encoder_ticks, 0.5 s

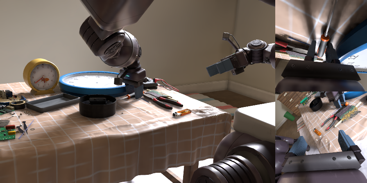R joints 33 43 3 111 98 -56 127, 604 -221 591, 26 89 -38, 86 -39 -32, 94. L joints 94 26 -51 57 52 -67 -27, 812 -7 466, 6 -21 -98, 95 31 -1, 31. Torso joints 6. Camera -236 610 812, 83 -50 -27, -50 -86 4
2420,2535,2076,3317,3165,1407,3490,94,3122,2342,1468,2697,2645,1288,1737,31,6

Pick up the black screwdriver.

2423,2536,2076,3313,3165,1406,3490,94,3123,2324,1467,2648,2647,1312,1712,31,5
